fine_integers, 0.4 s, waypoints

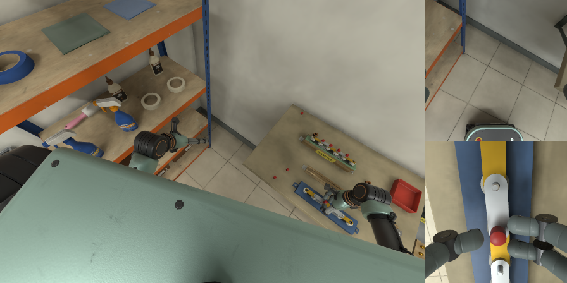R 344 -456 900, 0 3 -100, 91 -42 -1, 19, tips 0 -19 130, 12 18 131, -12 17 130. L 393 204 1095, 60 -17 -78, -2 -98 20, 126, tips 0 75 145, 12 -74 147, -12 -74 147. Base. Camera 112 17 1687, 44 13 -89, 29 -96 0
34361,-45607,90005,-26243,-16806,-268,1940,0,-1924,12963,1152,1762,13093,-1151,1691,13043,39307,20362,109499,27919,681,9337,12610,0,7514,14544,1151,-7407,14654,-1151,-7407,14654,0,0,0

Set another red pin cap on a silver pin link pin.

34454,-45444,91343,-26243,-16807,-272,2033,0,-1946,12964,1151,1879,13091,-1151,1812,13043,39314,20366,109495,27902,688,9339,12610,0,7516,14543,1151,-7410,14652,-1152,-7410,14652,6,7,1
